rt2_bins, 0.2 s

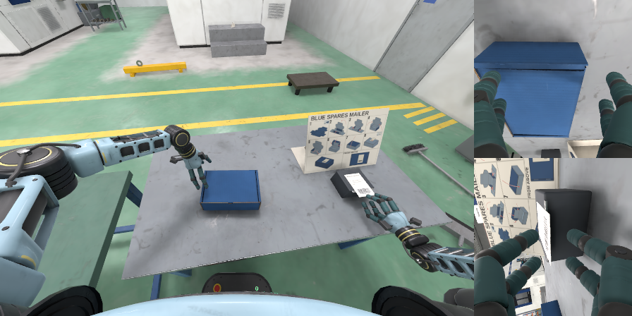R 420 -565 77, 95 15 -26, -26 -4 -97, 30, tips 19 -23 131, 19 23 131, -19 23 131, -19 -23 131. L 523 144 131, 0 -25 -97, 100 1 0, 112, tips 19 66 131, 19 -66 131, -19 -66 131, -19 66 132. Base. Head 0 50. Camera 131 -2 702, 64 0 -77, 0 -100 0

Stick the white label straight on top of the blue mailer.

0 128 128 128 128 128 128 185 128 128 128 128 128 128 128 128 128 128 128 128 128 128 128 128 128 128 0 128 128 128 128 128 128 128 128 128 128 128 128 128 128 128 128 128
